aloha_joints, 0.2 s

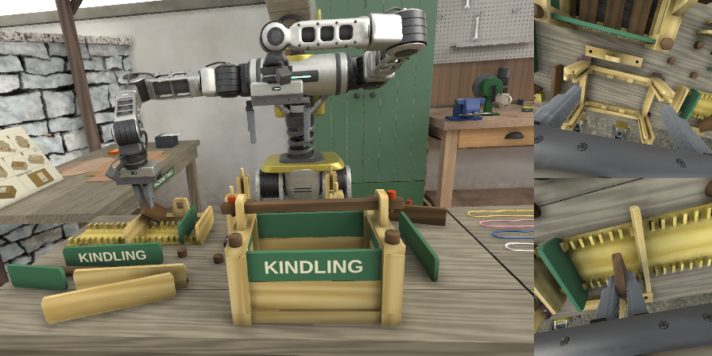R joints 100 86 -120 108 -92 79 -159, 317 -433 103, -15 1 -99, 0 -100 -1, 11. L joints 106 6 -92 88 -74 90 -99, 402 -47 289, 0 0 -100, 0 -100 0, 110. Torso joints 456. Base. Camera 1172 2 433, -95 -10 -30, -9 99 -7
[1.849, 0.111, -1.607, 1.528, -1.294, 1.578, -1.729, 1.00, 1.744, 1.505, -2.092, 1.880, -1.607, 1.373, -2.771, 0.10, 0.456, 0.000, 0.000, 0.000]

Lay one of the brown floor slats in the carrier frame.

[1.850, 0.116, -1.607, 1.537, -1.295, 1.576, -1.724, 1.00, 1.758, 1.543, -2.076, 1.925, -1.633, 1.389, -2.757, 0.00, 0.457, 0.000, 0.000, -0.001]
